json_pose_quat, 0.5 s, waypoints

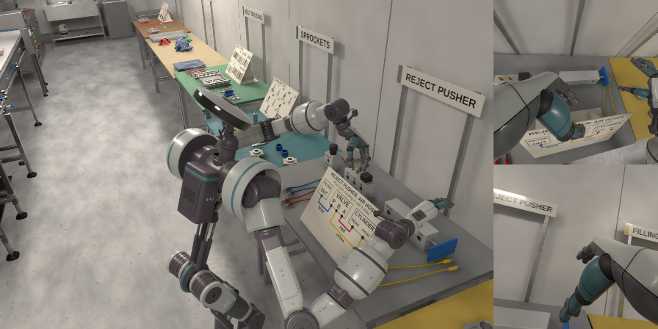R 558 -641 257, 81 0 -58, 53 -43 73, 119, tips 21 -14 152, 30 130 154, 6 130 155. L 540 -311 351, -57 -42 -71, -82 27 50, 50, tips 21 -23 153, 30 -93 155, 6 -93 155. Base. Camera -731 -1092 1240, 55 66 -51, 74 -67 -6
{"right": {"position": [0.558, -0.641, 0.257], "rotation": [0.244, 0.751, 0.477, 0.385], "gripper": 0.119, "thumb": [0.021, -0.014, 0.152], "index": [0.030, 0.130, 0.154], "middle": [0.006, 0.130, 0.155]}, "left": {"position": [0.540, -0.311, 0.351], "rotation": [0.380, 0.604, -0.700, -0.031], "gripper": 0.050, "thumb": [0.021, -0.023, 0.153], "index": [0.030, -0.093, 0.155], "middle": [0.006, -0.093, 0.155]}, "base": [0.000, 0.000, 0.000]}

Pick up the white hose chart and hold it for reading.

{"right": {"position": [0.558, -0.640, 0.258], "rotation": [0.244, 0.751, 0.477, 0.386], "thumb": [0.021, -0.013, 0.152]}, "left": {"position": [0.526, -0.347, 0.320], "rotation": [0.378, 0.583, -0.718, -0.039], "thumb": [0.022, -0.022, 0.153], "index": [0.030, -0.094, 0.154], "middle": [0.006, -0.092, 0.154]}}
